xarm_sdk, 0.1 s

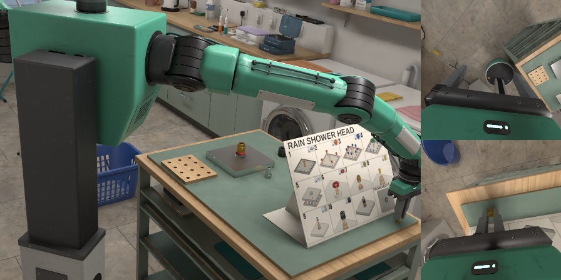R 370 -856 40, 1 0 -100, -76 65 0, 12. L 610 292 406, 0 0 -100, 0 -100 0, 110. Base. Camera -1070 -595 837, 89 22 -41, 27 -96 7
right.set_servo_cartesian([369.9, -856.0, 40.0, -179.8, 0.3, -130.7])
right.set_gripper_position(97)
left.set_servo_cartesian([610.0, 292.3, 406.2, -180.0, 0.1, 0.1])
left.set_gripper_position(850)
base.move(0.0, 0.0, 0.0)

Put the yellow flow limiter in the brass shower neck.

right.set_servo_cartesian([369.9, -853.2, 61.3, -179.9, 0.4, -130.2])
right.set_gripper_position(67)
left.set_servo_cartesian([609.8, 292.4, 406.4, -180.0, 0.1, 0.1])
base.move(-0.1, 0.0, 0.0)
